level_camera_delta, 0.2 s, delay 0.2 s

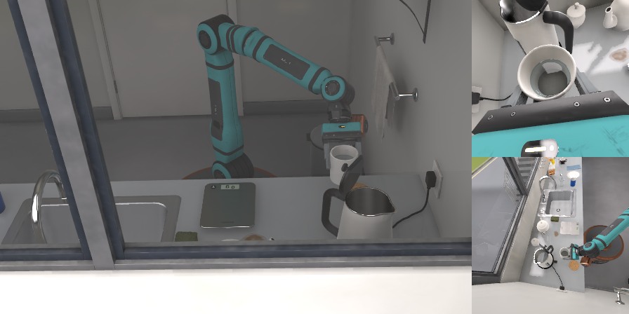R 250 1023 1380, -1 66 -75, -100 0 1, 77. Camera 1216, -4 58 82, 100 6 0

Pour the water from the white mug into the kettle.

R589426443504519490490
